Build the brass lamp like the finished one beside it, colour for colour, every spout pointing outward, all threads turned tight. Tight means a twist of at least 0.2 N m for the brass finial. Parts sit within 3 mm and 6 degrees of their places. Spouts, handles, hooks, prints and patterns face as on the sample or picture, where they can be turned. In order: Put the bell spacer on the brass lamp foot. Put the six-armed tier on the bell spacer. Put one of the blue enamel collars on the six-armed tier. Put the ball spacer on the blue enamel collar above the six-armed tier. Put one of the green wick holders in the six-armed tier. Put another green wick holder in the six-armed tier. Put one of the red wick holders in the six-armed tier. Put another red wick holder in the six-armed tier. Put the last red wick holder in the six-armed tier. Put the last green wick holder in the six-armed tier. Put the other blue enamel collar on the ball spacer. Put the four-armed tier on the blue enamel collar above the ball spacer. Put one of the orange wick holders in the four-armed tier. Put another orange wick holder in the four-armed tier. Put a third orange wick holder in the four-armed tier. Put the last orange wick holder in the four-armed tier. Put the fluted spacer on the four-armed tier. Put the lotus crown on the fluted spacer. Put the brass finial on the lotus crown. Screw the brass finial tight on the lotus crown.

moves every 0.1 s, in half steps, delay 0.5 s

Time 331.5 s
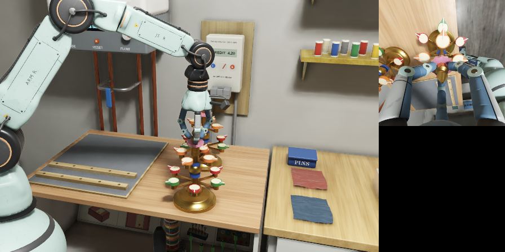C522 R501612499497600500421497438028t500478646i519511647m481510647e424521476

R500500500500384500500
R500500500500384500500
R500500500500382500500
R498500499500382500500
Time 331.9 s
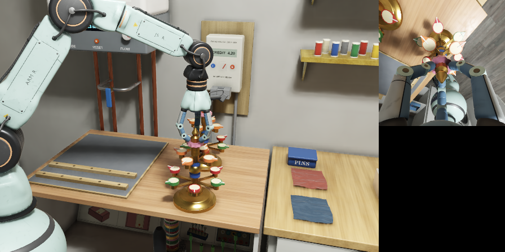C522 R500612499498600498496498400032t500476646i521512646m479512646e424520476

R498500499500380500500
R500500500500382500500
R500500500500384500500
R500500500500382500500
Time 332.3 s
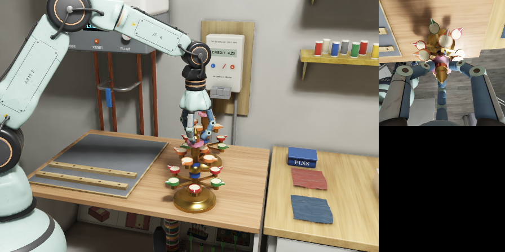C522 R501612499501600498574498433033t500475646i521512646m479512646e422520476

R500500500500384500500
R500500500500380500500
R500500500500382500500
R502498501500384500500
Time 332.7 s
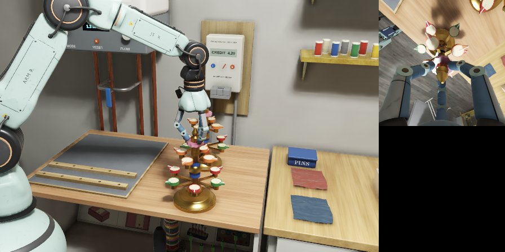C522 R500612499503600500599497514033t500475646i521512646m479512646e421519476

R503500499500384500500
R501500498500384500500
R500500500500382500500
R499500502500382500500
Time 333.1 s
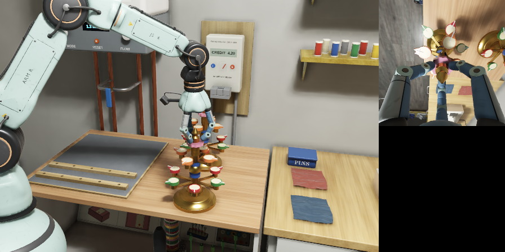C522 R500612499502600503552497586033t500475646i521512646m479512646e421519475

R500500500500382500500
R500500500500384500500
R500500500500392500500
R500500500501428498500
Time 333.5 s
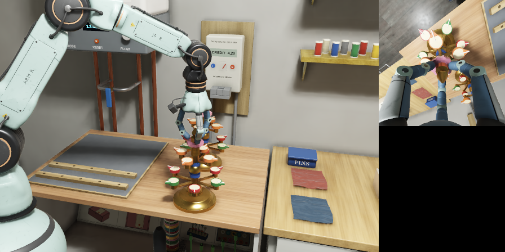C522 R501612499499600504468496595033t500475646i521512646m479512646e423519475

hold
R500500500
hold
hold
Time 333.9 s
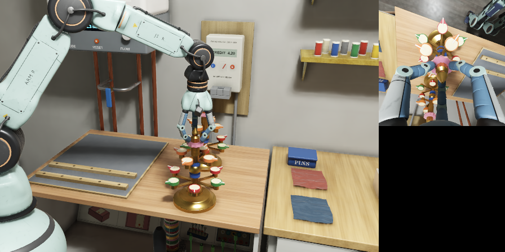C522 R500612499497600503407496537033t500475646i521512646m479512646e424520475

hold
hold
R500502500
hold
hold
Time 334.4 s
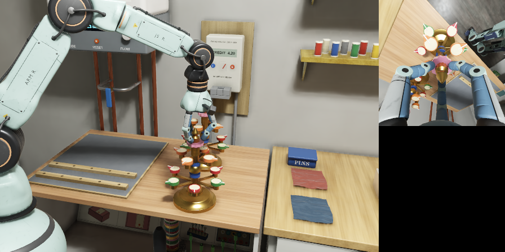C522 R500612499497600502400497506033t500475646i521512646m479512646e424520475

hold
Rt500505500i497498500m504498500
R500500500500502500500
R500500500500504500500i497498500m504498500
R500500500500508500500t500505500i496498500m504497500
R500500500500522500500t500505500m504497500
R500500500500540500500t500501500i500500501m501499500
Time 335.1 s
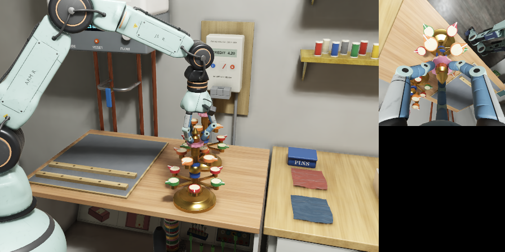C522 R500612499497600502400497506033t500475646i521512646m479512647e424520475

R498500499499572502500t500505497i493496497m507496496
R498502499499600502500t500510494i486492492m513492492
R500502500500612500500t500515492i482490489m518489489
R500500500500616500500t500514493i483491490m516490490
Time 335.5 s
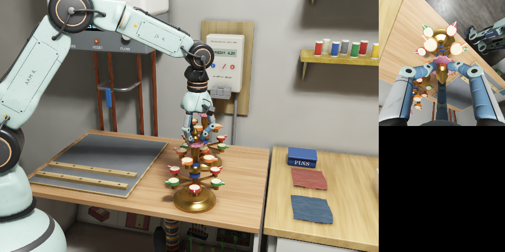C522 R501612499497600502401497511024t500481647i518510647m483510647e424520475

R500498500500614500500t500513494i484492491
R500498500500614500500
R498498499500614500500m516490491
R500498500500616500500
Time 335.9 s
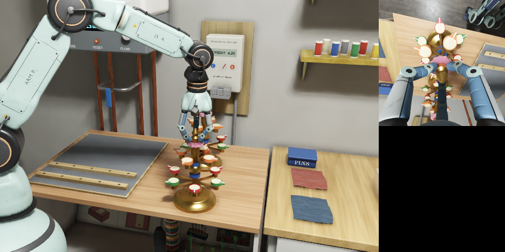C522 R500613499498600503424496565021t500481646i517509646m485509646e424520475

R500498500500614500500
R500498500500614500500
R500498500500614500500
R500498500500614500500
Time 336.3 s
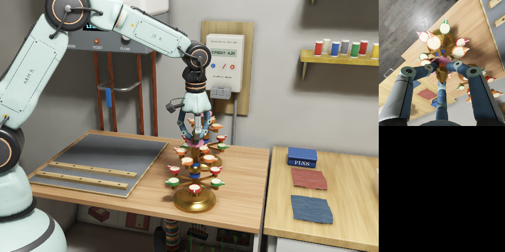C522 R501613499501600504499496600021t500482646i516509646m485509646e422519475

R499498502500614500500
R499498502500614500500
R500500500500616500500
R500500500500616500500
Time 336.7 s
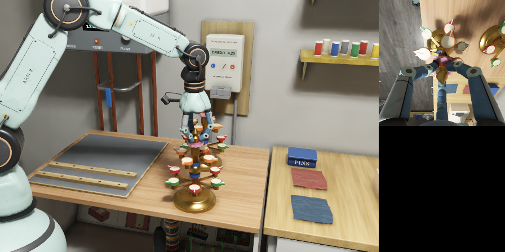C522 R500613499502600502575497566021t500482646i516509646m485509646e421519475

R500498500500614500500
R500498500501614498500
R502498501501616498500
R502498501500616500500
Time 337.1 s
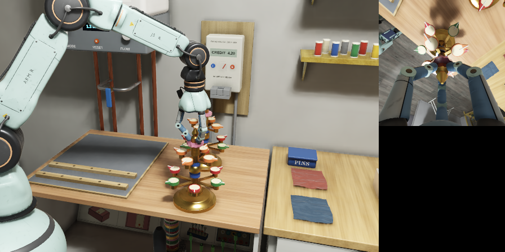C522 R500613499502600499599498487021t500482646i516509646m485509646e422519476

R502500501500616500500m515489491
R500498500500614500500
R500498500500614500500
R500500500500616500500
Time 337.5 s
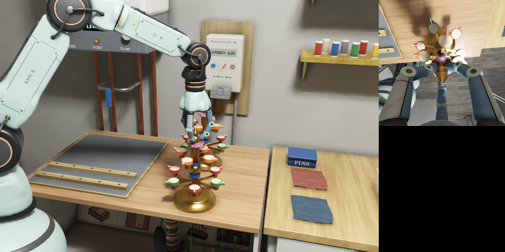C522 R500613499500600498556498417021t500482646i516509646m485509646e423520476

R500498500500616500500
R500498500500606500500
R500498500498568499500
R500498500498524499500
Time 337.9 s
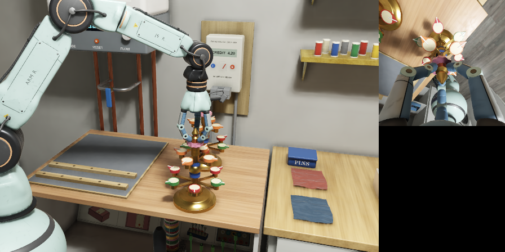C522 R500613499497600498474498403021t500482646i516509646m484509646e424521476

R500498500500504500500
hold
Rt500510496i488493494m512492494
Rt500503499i496498498m504497498
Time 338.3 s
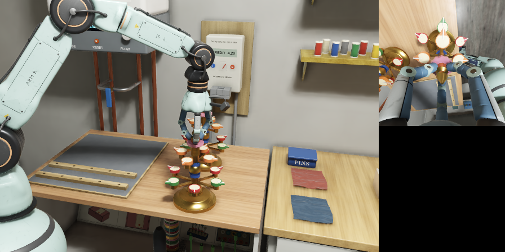C522 R500613499496600500413497451021t500482646i516509646m484509646e425521476

R500498500500498500500t500499500i501501500m499501500
R500500500500492500500t500497500i503502500m497502500
R500500500500482500500t500496500i503502500m497502500
R500500500500446500500
R500500500500408500500m497501500
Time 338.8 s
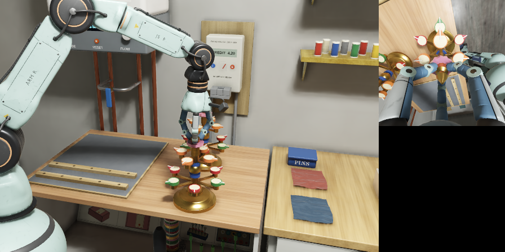C522 R500613499496600500411497455021t500481646i516509646m484509646e424521476

R500500500500388500500t500499500i502501500m498501500
R500500500500386500500t500499500
R500500500500386500500t500499500m499501500
R500500500500386500500t500499500
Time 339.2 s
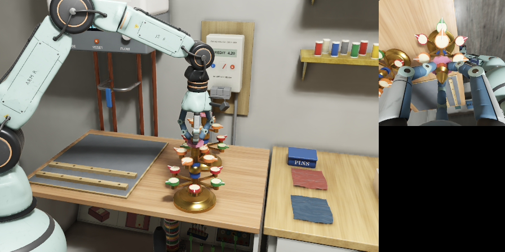C522 R500613499496600500417497445028t500478646i519511646m481511646e424521476

R498500499500386500500
R498500499500388500500
R500500500500386500500
R500500500500386500500
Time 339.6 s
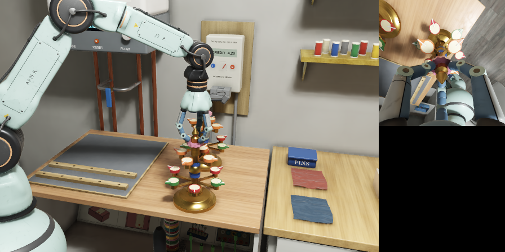C522 R501613499498600498483498402032t500476646i521512646m479512647e424521476

R500500500500386500500
R500500500500386500500
R500500500500388500500
R498500499500386500500
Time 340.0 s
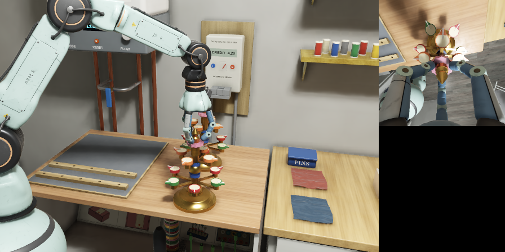C522 R500613499500600498562498421033t500475646i521513646m479512647e423520476

R500500500500386500500
R500500500500386500500
R500500500500386500500
R500500500500386500500
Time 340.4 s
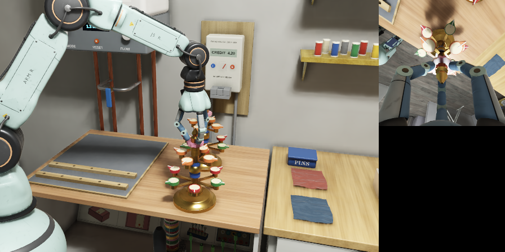C522 R500613499503600499600497494033t500475646i521513646m479512647e422519476

R500500500500386500500
R500500500500388500500
R500500500498386499500
R500500500498394499500
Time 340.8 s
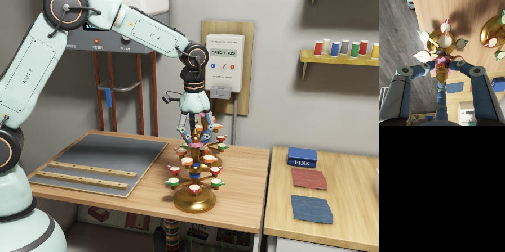C522 R500613499502600502570497571033t500475646i521513646m479512647e421519475

R500500500500432500500
hold
R500500500500496500500
R500500500
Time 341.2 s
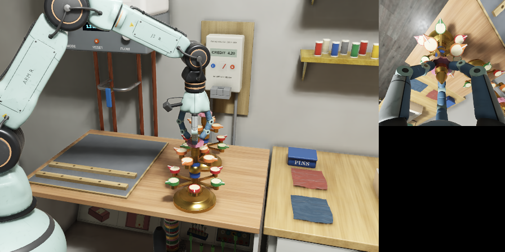C522 R500613499500600504494496600033t500475646i521513646m479512647e422519475

hold
Rt500505500i497498500m504498500
R500500500500502500500
R500500500500504500500t500505500m504498500
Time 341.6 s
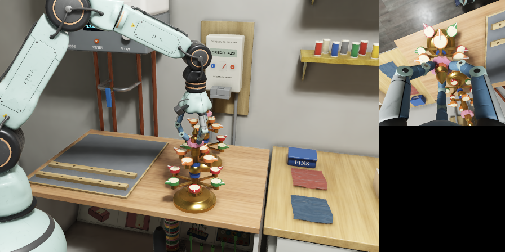C522 R500613499499600504455496589033t500475646i521513646m479512647e423519475

R500500500500504500500t500505500i497498500m504498500
R500500500500508500500t500499500i497498501m504498500
R500500500500522500500t500499500i497498501m501500500
R500500500500538500500t500503499i499500500m502499499
R500500500500558500500t500511496i491495495m510493495
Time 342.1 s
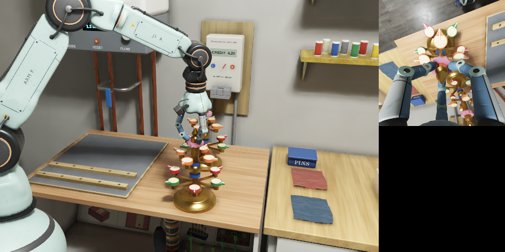C522 R500613499499600504455496589028t500479647i519511646m481511647e423519475

R500502500500574500500t500517493i484491490m517488490
R500500500500580500500i483491490
R500500500500580500500i484492491m515487490
R500500500500582500500
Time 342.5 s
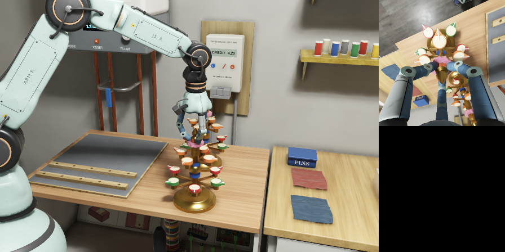C522 R500613499500600504463496593024t500479647i517510647m483510647e423519475

R499500502500582500500i483493491m514486490
R497500501500582500500m514486491
R497498501502582501500
R499498502502582501500t500516492i480493489m516484489
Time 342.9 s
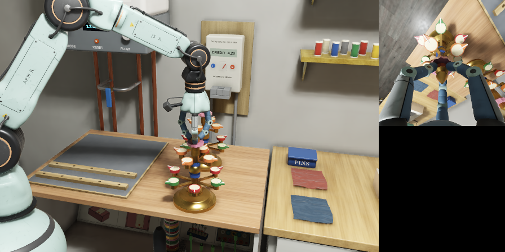C522 R500613499501600503512497599021t500482647i517508646m485511646e422519475

R500500500500582500500t500518491i478492487m518482487
R499500502500580500500t500519490i476491486m520481485
R499498502500578500500m519480485
R500498500500560500500i475492486
